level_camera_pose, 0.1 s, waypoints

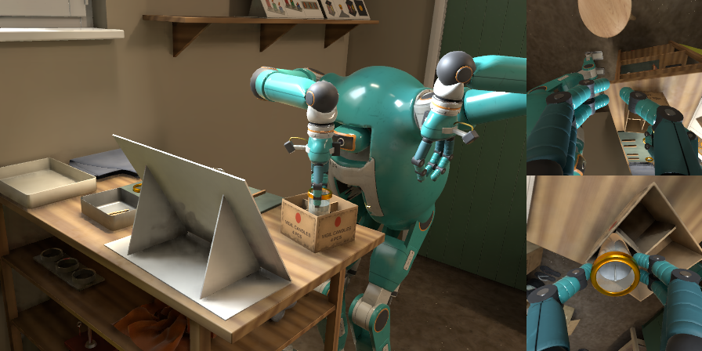R 146 415 1099, 3 100 1, 16 -1 99, 49, tips 0 -34 146, 12 31 146, -12 34 147. L 374 330 1036, -5 98 17, -81 6 -58, 12, tips 0 16 146, 12 -14 146, -12 -14 146. Base. Camera 546, 1 32 95, 100 -4 0
R536604525503600501516499599049t500500500i500500500m500500500 L594583509495598517419506442012t500500500i500500500m500500500 B500500500

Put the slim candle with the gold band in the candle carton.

R536604525503600501516499599059t500494500i500507500m500506500 L594583509494599516419505442011i500501500
